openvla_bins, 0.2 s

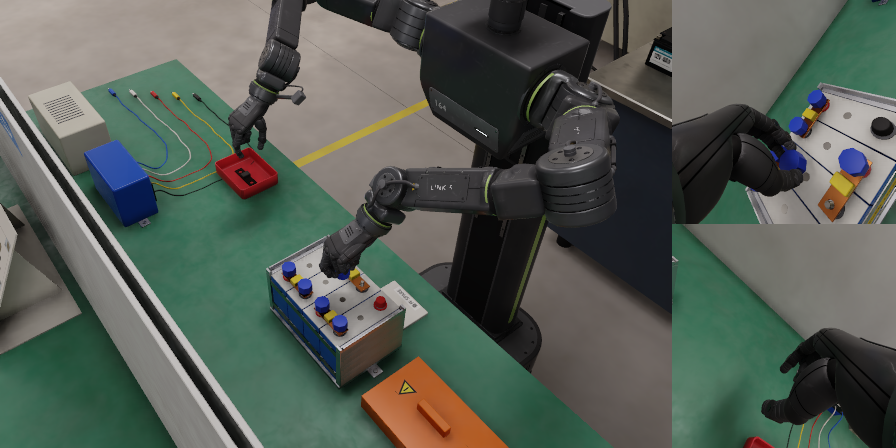R -186 -162 1350, 0 71 71, -79 43 -43, 22, tips 12 15 105, 13 63 105, 5 36 62, -8 34 55, -18 33 50. L 11 81 1144, 1 71 70, 95 -23 22, 19, tips 12 -22 104, 21 -53 106, 5 -55 105, -9 -36 47, -18 -35 43. Base. Camera 1055, 0 -71 -71

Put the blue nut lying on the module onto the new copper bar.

128 128 128 128 128 128 71 128 128 128 128 128 128 128 128 128 128 128 128 128 128 128 134 126 129 128 76 75 15 128 128 128 128 128 128 128 128 128 128 128 128 128 128 128 128 128 128
